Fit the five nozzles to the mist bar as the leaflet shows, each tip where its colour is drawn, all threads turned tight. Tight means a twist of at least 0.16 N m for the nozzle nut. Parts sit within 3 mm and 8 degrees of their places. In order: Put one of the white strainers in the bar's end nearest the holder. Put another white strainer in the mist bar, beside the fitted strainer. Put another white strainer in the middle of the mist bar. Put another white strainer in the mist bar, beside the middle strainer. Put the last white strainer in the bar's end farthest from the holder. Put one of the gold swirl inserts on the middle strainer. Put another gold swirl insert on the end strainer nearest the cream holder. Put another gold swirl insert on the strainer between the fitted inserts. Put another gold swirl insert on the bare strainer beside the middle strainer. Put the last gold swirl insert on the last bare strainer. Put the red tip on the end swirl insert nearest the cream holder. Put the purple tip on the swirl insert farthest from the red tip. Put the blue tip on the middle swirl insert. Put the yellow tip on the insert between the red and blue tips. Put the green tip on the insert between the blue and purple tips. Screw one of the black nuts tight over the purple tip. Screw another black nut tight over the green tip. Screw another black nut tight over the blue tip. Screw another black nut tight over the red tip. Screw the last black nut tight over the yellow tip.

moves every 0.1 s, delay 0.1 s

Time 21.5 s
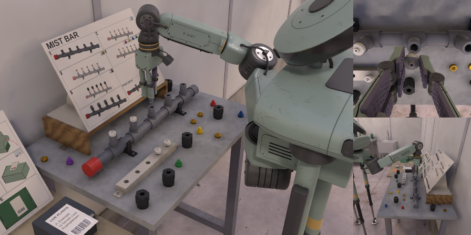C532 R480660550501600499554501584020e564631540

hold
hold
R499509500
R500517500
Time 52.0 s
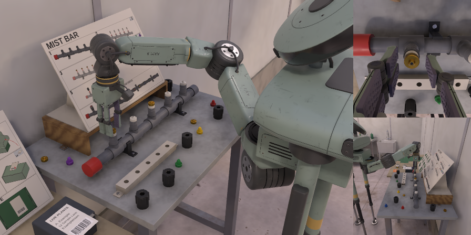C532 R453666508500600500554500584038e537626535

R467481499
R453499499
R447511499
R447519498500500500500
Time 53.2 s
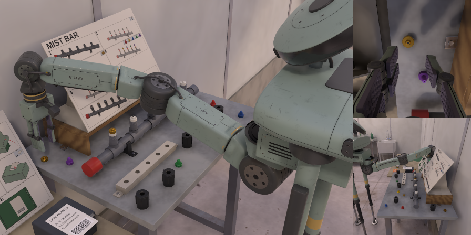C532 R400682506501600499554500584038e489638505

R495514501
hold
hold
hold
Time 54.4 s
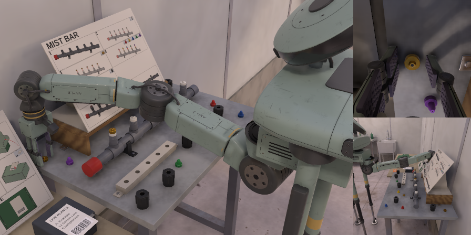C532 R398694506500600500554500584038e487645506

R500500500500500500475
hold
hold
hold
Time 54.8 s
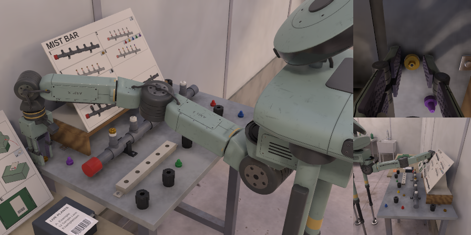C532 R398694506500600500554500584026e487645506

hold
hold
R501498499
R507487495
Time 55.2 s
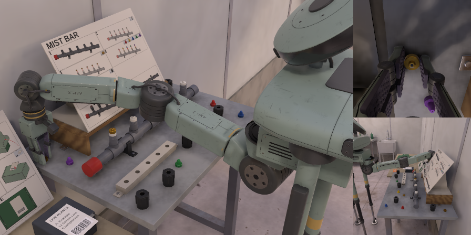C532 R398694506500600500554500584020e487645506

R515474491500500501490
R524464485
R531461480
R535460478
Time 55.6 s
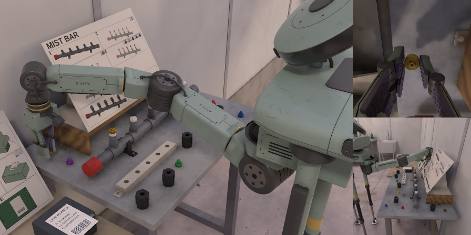C532 R405683501499600500554501584021e493640511

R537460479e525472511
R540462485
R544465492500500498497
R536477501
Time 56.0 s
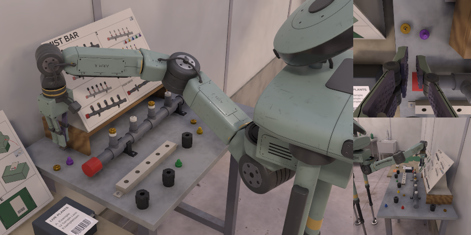C532 R421667494498600501554500584011e504628518

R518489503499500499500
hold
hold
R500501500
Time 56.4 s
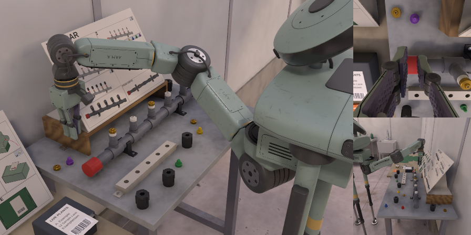C532 R428663495499600500554500584013e512625521

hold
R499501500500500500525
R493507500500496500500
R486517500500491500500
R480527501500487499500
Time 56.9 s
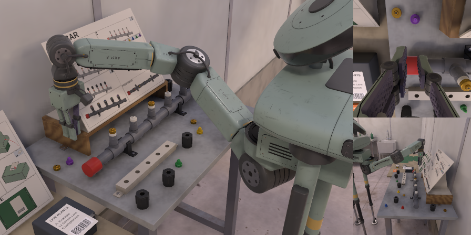C532 R427664495499600500552500585017e510626521

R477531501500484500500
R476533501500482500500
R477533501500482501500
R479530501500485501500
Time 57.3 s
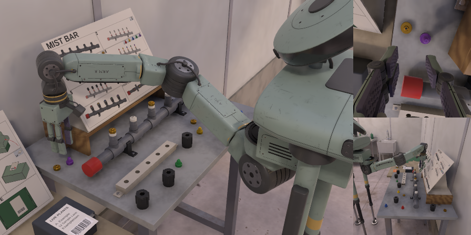C532 R418676495501600500532500595038e503633519

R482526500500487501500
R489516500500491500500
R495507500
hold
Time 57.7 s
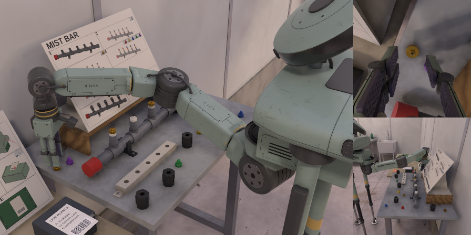C532 R411687495501600500514500599038e497640516

hold
hold
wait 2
R499499499
hold
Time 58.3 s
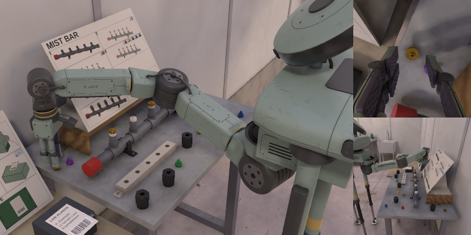C532 R410687495500600500513500599038e497640516

hold
hold
R501509501
R501517501
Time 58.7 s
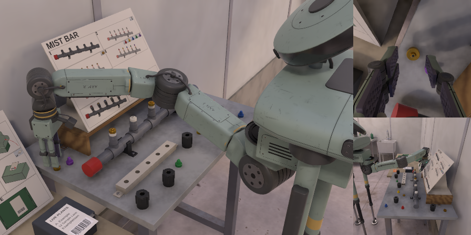C532 R410687495500600500513500599038e497640516

R501520501
R500515501
R500509501
R500503500
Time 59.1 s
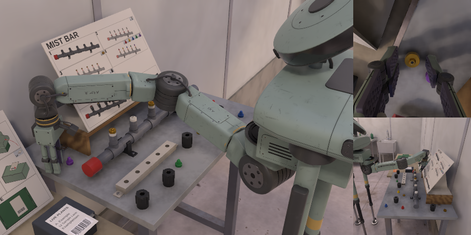C532 R410693495500600500513500599038e497643518

hold
hold
R500500500500500501475
hold
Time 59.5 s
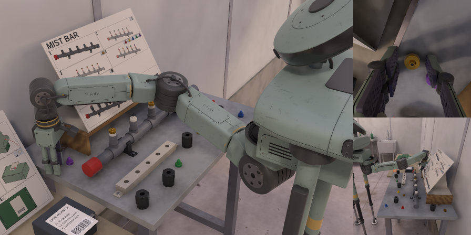C532 R410694495500600500513500599038e497644518

hold
hold
hold
hold
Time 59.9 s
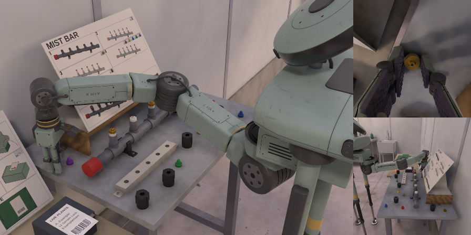C532 R410694495499600500513500599021e498644518

hold
hold
R500497500500501500490
R501484501501502500500
R503469502501503500500
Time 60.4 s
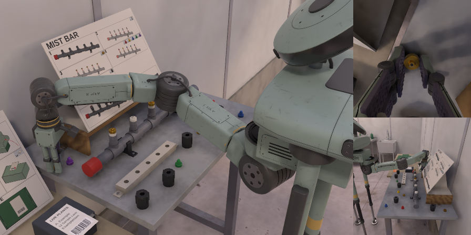C532 R411693495500600500514500599020e498642518

R509456505500506500500
R517452510500508499500
R527455516500508499500
R535463520500508500500
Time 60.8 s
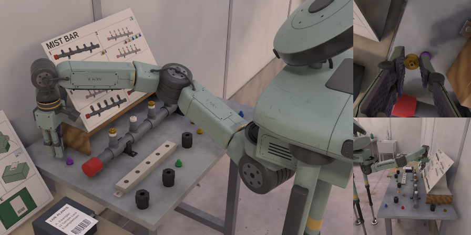C532 R414678497500600500522500598020e500635518

R541473524499509500500
R546479527499509499500
R547484527500508499500
R547485528500508499500e547488518
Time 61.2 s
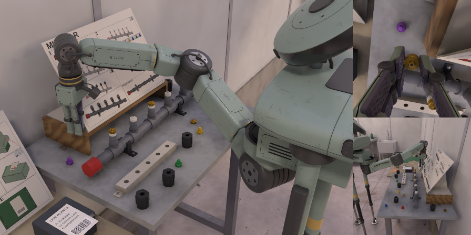C532 R430665507499600500533500594020e516629526

R547486527499509499500
R547486528499509499500
R548488528500508499500
R548492528500508499500
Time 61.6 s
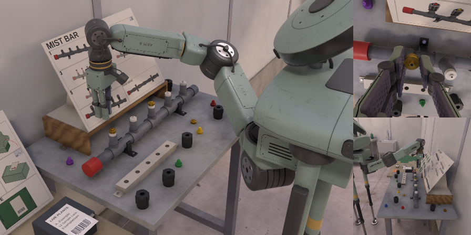C532 R450659518499600500545500589020e535625533

R539502523500507499500
R527510516499506499500
R513510508
hold
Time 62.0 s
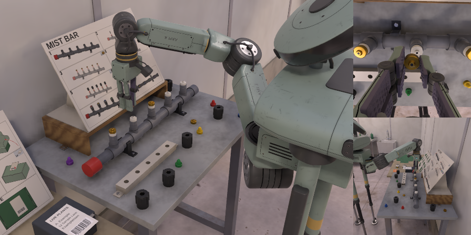C532 R466659528499600500554500584020e552625537

hold
hold
R500508500
R500515500
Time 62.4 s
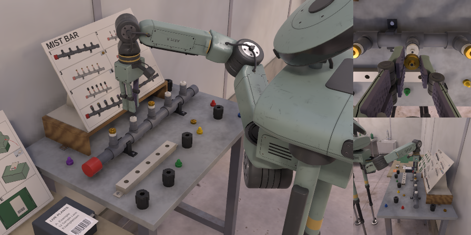C532 R467660529500600500554500584020e552626538

R500518501
R500516501
R500513500
R500509500
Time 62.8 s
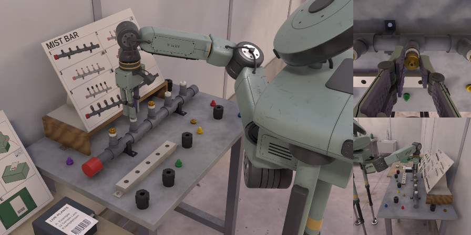C532 R467667529500600500554500584020e553630539

R500504500
hold
R500501500
hold
R500501500500500500518
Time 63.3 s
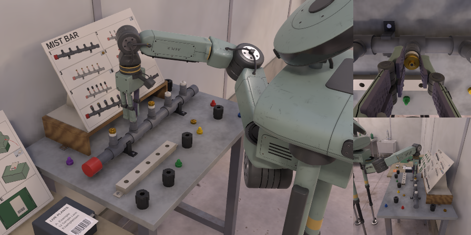C532 R467669529500600500554500584020e554630540

hold
hold
hold
hold
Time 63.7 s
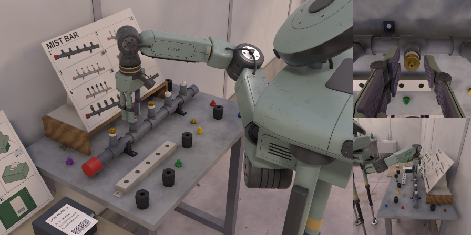C532 R467669529500600500554500584037e554630540

hold
R501498500
R502487501
R505475503
R516475511e513487495
